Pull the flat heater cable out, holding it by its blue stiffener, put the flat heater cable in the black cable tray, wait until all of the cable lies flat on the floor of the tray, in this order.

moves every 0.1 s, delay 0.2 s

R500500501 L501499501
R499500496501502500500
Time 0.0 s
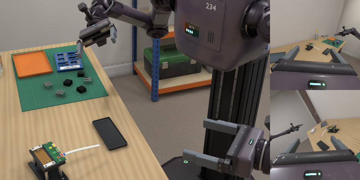C532 R470634538507507401410543496110e524658644 L533629418412507547547501588110e648602450

R496500487503504501500 L500499502
R494500476506507502500
R493502467509509502500
R493504460510511502500
R495505456510513502460 L501499501
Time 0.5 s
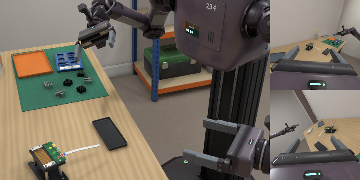C532 R468635530500514401409541506110e520659643 L533629418412507547547501588110e648602450

R497507454511514502460
R499508455512514502460e446499466
R500510455512514502460e450505451
R501512455511514503460e460507437
R501513455511513503468e472510429
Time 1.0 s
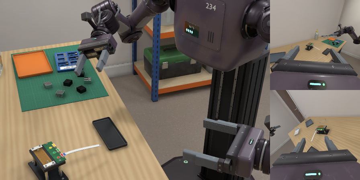C532 R466639505476534409413534536060e495658632 L533628418412507547547501588110e648602450

R502513455512513503500e482508426
R503513456512513503500
R503515456511513502500
R500518457511513502500
R497520459512513503500
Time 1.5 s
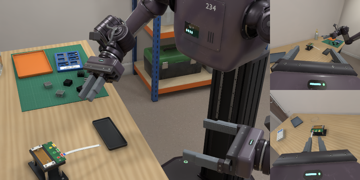C532 R466647479452550428424519563021e480662596 L533629418412507547547501588110e648602450

R495520464511512503500
R492519470509510502500
R491516479506507501500
R491513487
R494508494500501500500
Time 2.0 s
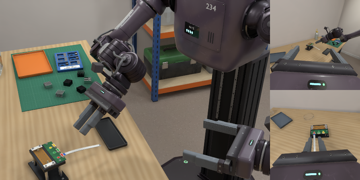C532 R463658459436559451440501580021e475651568 L533629418412507547547501588110e648602450

R497503499
hold
hold
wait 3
R501498502
hold
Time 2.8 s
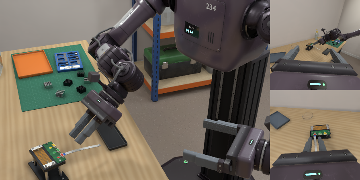C532 R461661456435560453441500581021e474648565 L533629418412507547547501588110e648602450

hold
R499500501
R493505497
R487510492
R485511491
R488510492
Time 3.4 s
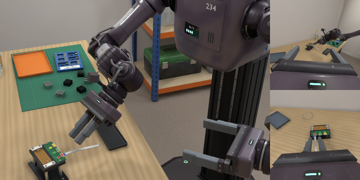C532 R460662455435560453441500581021e474647565 L533629418412507547547501588110e648602450

R491507495500500500500
R494505497
R497503498
R499502500
hold
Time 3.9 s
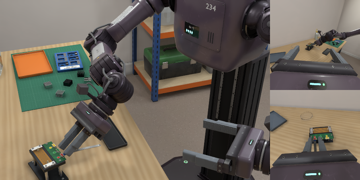C532 R454667451435560453441500581021e471643563 L533629418412507547547501588110e648601450

hold
R500499501
hold
R500499501500500500492
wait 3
R500499502500500500494
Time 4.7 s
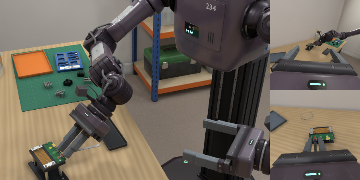C532 R453668450435560453441500581021e471642563 L533629418412507547547501588110e648601450

hold
R500499502500500500497
hold
R500499502500500500497
hold
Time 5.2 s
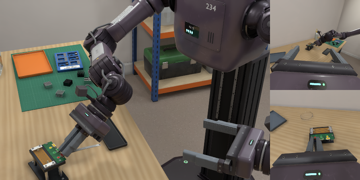C532 R454668450435560453441500581009e471642563 L533629418412507547547501588110e648601450

hold
R502499503
R503499504
R505499506
R507499507
R508499507
R508499506
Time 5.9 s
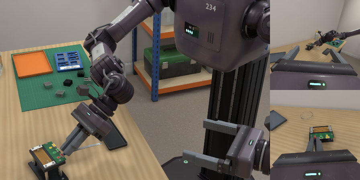C532 R455668452435560453441500581008e471643563 L533629418412507547547501588110e648601450

R505499504
hold
hold
R505498504500497500500
R509497507500493500500
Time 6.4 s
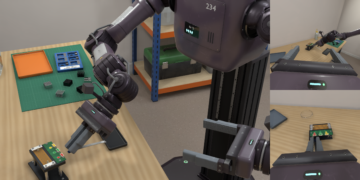C532 R457668453435560453441500581008e472644565 L533629418412507547547501588110e648602450

R511497510500488500500
R512497511501485499500
R512498511501483499500
R513497511501483500500
R513498511501483500500
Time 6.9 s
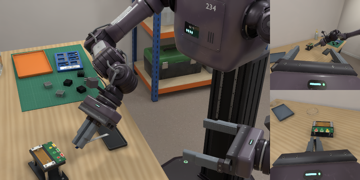C532 R463666457446561442426500568008e470646571 L533628418412507547547501588110e648601450

R513499511501483499500e497503519
R512499512501483499500e497502518
R512499512501482500500e496498518
R513499512501482500500
R513499513501483499500
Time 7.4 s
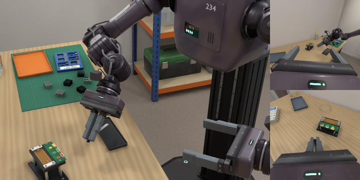C532 R470666463468562429408499540008e468647583 L533629418412507547547501588110e648602450

R513500513501483499500
R512500512501483500500
R512501512501483500500
R513501512501483499500
R513501513501482499500
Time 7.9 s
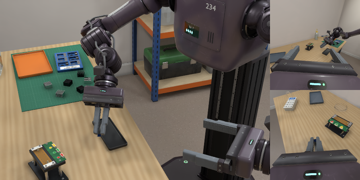C532 R477666469493564424400498508008e465645592 L533629418412507547547501588110e648602450

R512502513501482500500
R511503512501483500500
R511505512501483499500
R510505511501484499500
R508506509501487500500
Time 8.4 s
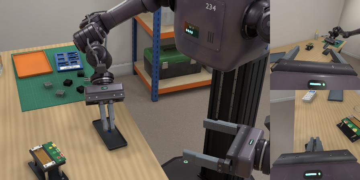C532 R483668476518566427403499475008e463642598 L533629418412507547547501588110e648602450

R507508507501491500500
R505510506501495500500
hold
hold
R500500501
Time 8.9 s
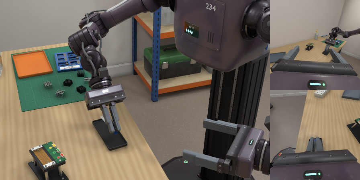C532 R487672479531567433409500458008e463641598 L533629418412507547547501588110e648602450

hold
hold
hold
R500505501
R500511501
R500514502
